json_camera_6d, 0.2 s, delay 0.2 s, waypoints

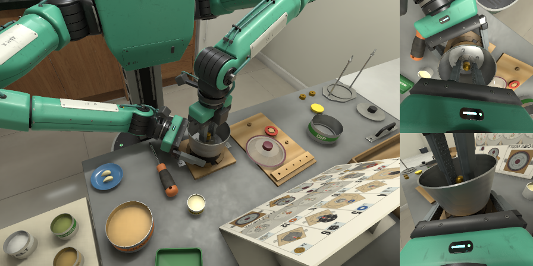R 17 40 658, 92 37 8, -23 71 -66, 110. L 21 4 620, -6 67 74, 70 -50 51, 26. Base. Camera 550, 6 -67 -74
{"right": {"position": [0.017, 0.040, 0.658], "rotation": [0.303, -0.593, -0.746, -0.234, 0.713, -0.661], "gripper": 0.110}, "left": {"position": [0.021, 0.004, 0.620], "rotation": [-0.710, -0.548, 0.442, 0.702, -0.499, 0.509], "gripper": 0.026}, "base": [0.000, 0.000, 0.000]}

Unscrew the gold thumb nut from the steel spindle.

{"right": {"position": [0.016, 0.040, 0.658], "rotation": [0.313, -0.590, -0.744, -0.232, 0.712, -0.662], "gripper": 0.110}, "left": {"position": [0.021, 0.004, 0.619], "rotation": [-0.950, -0.264, 0.165, 0.306, -0.691, 0.654], "gripper": 0.026}, "base": [0.000, 0.000, 0.000]}
